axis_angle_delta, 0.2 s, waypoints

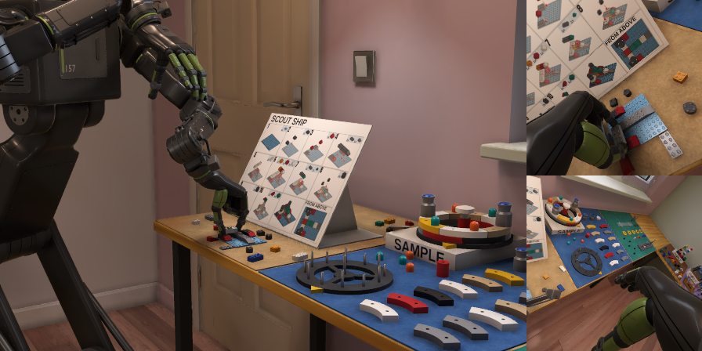R 492 -166 347, 0 0 -100, 100 0 0, 96, tips 15 -12 123, 21 106 124, 4 106 125, -13 107 122, -28 104 102. L 483 45 31, -1 1 -100, -51 -86 0, 16, tips 14 -25 124, 15 -67 125, 6 -45 63, -10 -43 56, -22 -42 51. Base. Camera 1265 -1253 416, -47 87 -17, 88 47 -1

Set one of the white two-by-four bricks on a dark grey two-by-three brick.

right position: 0.0 0.0 0.0
left position: 0.0 -0.1 -0.3; gripper: 0.1; thumb: 0.1 -1.5 -0.4; index: 0.3 1.3 -0.3; middle: 0.0 0.0 0.0; ring: 0.0 0.1 0.0; little: 0.1 0.0 0.0
base: 0.0 0.0 0.0
